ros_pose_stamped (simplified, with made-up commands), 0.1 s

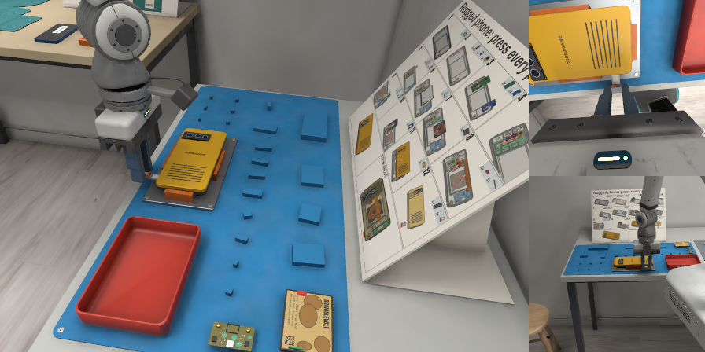R 409 172 31, -1 -1 -100, -31 -95 1, 17. Camera 502 -311 407, 17 75 -64, 98 -18 5
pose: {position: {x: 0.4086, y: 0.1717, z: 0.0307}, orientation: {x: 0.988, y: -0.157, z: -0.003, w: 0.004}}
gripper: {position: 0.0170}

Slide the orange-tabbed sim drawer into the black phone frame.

pose: {position: {x: 0.4141, y: 0.1704, z: 0.0303}, orientation: {x: 0.988, y: -0.157, z: -0.003, w: 0.004}}
gripper: {position: 0.0115}
